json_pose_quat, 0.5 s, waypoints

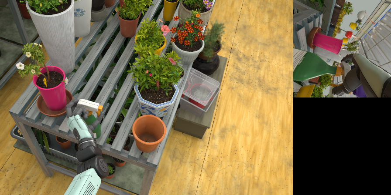R 558 -363 185, 18 -97 -17, 95 13 28, 85, tips 15 -4 124, 24 96 125, 6 97 125, -10 40 66, -22 39 60. Camera 172 61 1053, 22 -55 -81, -88 -48 8
{"arm": {"position": [0.558, -0.363, 0.185], "rotation": [0.549, 0.569, 0.513, -0.335], "gripper": 0.085, "thumb": [0.015, -0.004, 0.124], "index": [0.024, 0.096, 0.125], "middle": [0.006, 0.097, 0.125], "ring": [-0.010, 0.040, 0.066], "little": [-0.022, 0.039, 0.060]}}

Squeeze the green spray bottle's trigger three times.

{"arm": {"position": [0.562, -0.363, 0.185], "rotation": [0.554, 0.574, 0.506, -0.327], "gripper": 0.030, "thumb": [0.017, 0.038, 0.122], "index": [0.023, 0.074, 0.126], "middle": [0.006, 0.076, 0.124], "ring": [-0.010, 0.040, 0.063], "little": [-0.021, 0.039, 0.057]}}
